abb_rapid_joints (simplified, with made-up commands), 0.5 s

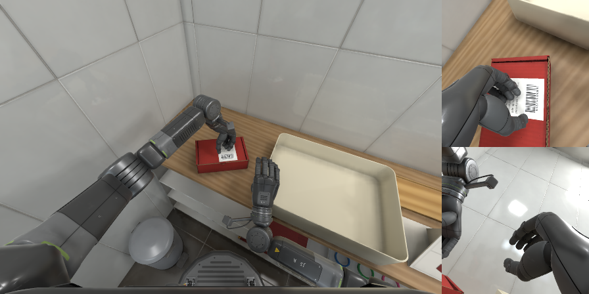R joints 3 29 -59 104 -106 -75 110, 401 -130 958, 98 -13 -15, 14 -2 99, 24, tips 15 27 124, 21 67 126, 4 66 126, -12 66 121, -27 69 109. L joints 56 5 -51 62 52 -80 -7, 524 -13 890, -27 15 -95, -60 75 29, 34, tips 15 -23 124, 21 -71 125, 4 -71 125, -13 -71 121, -28 -74 109. Torso joints 364. Base. Head 0 50. Camera 70 -1 1451, 64 0 -77, 0 -100 0
T_ROB_R: MoveAbsJ [2.9,28.8,-58.8,104.3,-106.3,-74.6,109.9], v10, fine, tool0;
T_ROB_R: g_MoveTo 24.2;
T_ROB_R: Set_thumb [15.1,27.1,124.1];
T_ROB_R: Set_index [20.9,66.7,125.5];
T_ROB_R: Set_middle [4.2,66.0,125.6];
T_ROB_R: Set_ring [-12.0,66.2,121.5];
T_ROB_R: Set_little [-27.4,68.6,109.1];
T_ROB_L: MoveAbsJ [56.1,4.6,-51.5,61.8,52.1,-80.0,-7.0], v10, fine, tool0;
T_ROB_L: g_MoveTo 33.5;
T_ROB_L: Set_thumb [15.0,-22.5,124.5];
T_ROB_L: Set_index [21.1,-71.1,125.3];
T_ROB_L: Set_middle [4.2,-71.0,124.9];
T_ROB_L: Set_ring [-12.7,-71.4,121.5];
T_ROB_L: Set_little [-27.7,-74.2,109.0];
Set_torso [363.7];
Set_base [0.0,0.0,0.0];
Set_head [0.0,50.0];

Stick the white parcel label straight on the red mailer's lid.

T_ROB_R: g_MoveTo 24.3;
T_ROB_R: Set_thumb [14.9,26.5,124.6];
T_ROB_R: Set_index [20.8,66.7,125.5];
T_ROB_R: Set_middle [4.2,66.7,125.1];
T_ROB_R: Set_ring [-12.0,66.4,121.5];
T_ROB_R: Set_little [-27.4,68.8,109.1];
T_ROB_L: MoveAbsJ [53.7,4.7,-52.5,68.7,50.2,-82.1,-1.5], v80, fine, tool0;
T_ROB_L: g_MoveTo 34.3;
T_ROB_L: Set_thumb [15.1,-22.3,124.7];
T_ROB_L: Set_index [21.3,-72.2,125.6];
T_ROB_L: Set_middle [4.2,-71.8,125.2];
T_ROB_L: Set_ring [-12.7,-71.8,121.3];
T_ROB_L: Set_little [-27.6,-74.1,109.0];
Set_base [0.0,0.1,0.0];
